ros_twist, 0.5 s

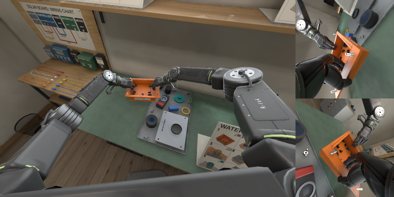R 643 -120 976, 30 -4 -95, 14 99 0, 22, tips 13 25 104, 20 60 105, 4 60 105, -9 35 47, -18 35 43. L 671 79 973, 50 -8 -86, 14 99 -1, 21, tips 12 -23 104, 19 -57 105, 4 -57 105, -9 -36 47, -18 -35 43. Base. Head -5 52. Camera 135 -4 1535, 61 -6 -79, -9 -100 0

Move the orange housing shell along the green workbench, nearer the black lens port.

right_twist: {linear: {x: 0.000, y: 0.001, z: 0.000}, angular: {x: 0.00, y: 0.00, z: 0.00}}
right_gripper: {position: 0.008}
right_thumb: {thumb_x: 0.000, thumb_y: 0.000, thumb_z: 0.000}
right_index: {index_x: 0.000, index_y: 0.000, index_z: 0.000}
right_middle: {middle_x: 0.000, middle_y: 0.000, middle_z: 0.000}
right_ring: {ring_x: 0.000, ring_y: 0.000, ring_z: 0.000}
right_little: {little_x: 0.000, little_y: 0.000, little_z: 0.000}
left_twist: {linear: {x: -0.001, y: 0.001, z: 0.000}, angular: {x: 0.00, y: 0.00, z: 0.00}}
left_gripper: {position: 0.006}
left_thumb: {thumb_x: -0.003, thumb_y: 0.000, thumb_z: 0.000}
left_index: {index_x: 0.000, index_y: 0.000, index_z: 0.000}
left_middle: {middle_x: 0.000, middle_y: 0.000, middle_z: 0.000}
left_ring: {ring_x: 0.000, ring_y: 0.000, ring_z: 0.000}
left_little: {little_x: 0.000, little_y: 0.000, little_z: 0.000}
cmd_vel: {linear: {x: 0.025, y: 0.161}, angular: {z: 0.120}}
head: {pan: 0.00, tilt: 0.00}
